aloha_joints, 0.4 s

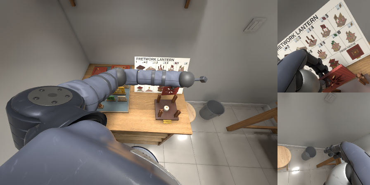R joints -20 132 28 111 101 -50 46, 529 -289 532, 0 0 -100, 100 0 0, 96, tips 15 -12 123, 21 106 124, 4 106 125, -13 107 122, -28 104 102. L joints 54 20 -69 96 20 -105 96, 562 99 231, 1 0 -100, -79 -61 0, 1, tips 14 -39 124, 23 -55 125, 6 -55 125, -10 -43 56, -22 -41 51. Torso joints 897. Base. Head 35 56. Camera 108 42 766, 46 32 -83, 58 -82 0
[0.951, 0.355, -1.211, 1.671, 0.346, -1.840, 1.679, 0.01, 0.014, -0.039, 0.124, 0.023, -0.055, 0.125, 0.006, -0.055, 0.125, -0.010, -0.043, 0.056, -0.022, -0.041, 0.051, -0.344, 2.300, 0.485, 1.933, 1.764, -0.872, 0.809, 1.00, 0.015, -0.012, 0.123, 0.021, 0.106, 0.124, 0.004, 0.106, 0.125, -0.013, 0.107, 0.122, -0.028, 0.104, 0.102, 0.897, 0.000, 0.000, 0.000, 0.613, 0.978]

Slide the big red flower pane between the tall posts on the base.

[0.946, 0.371, -1.229, 1.665, 0.345, -1.782, 1.622, 0.00, 0.015, -0.052, 0.120, 0.022, -0.049, 0.123, 0.006, -0.047, 0.121, -0.010, -0.044, 0.056, -0.021, -0.041, 0.052, -0.344, 2.300, 0.485, 1.934, 1.764, -0.873, 0.810, 1.00, 0.015, -0.012, 0.123, 0.021, 0.106, 0.124, 0.004, 0.106, 0.125, -0.013, 0.107, 0.122, -0.028, 0.104, 0.102, 0.897, 0.000, 0.000, 0.000, 0.610, 0.977]
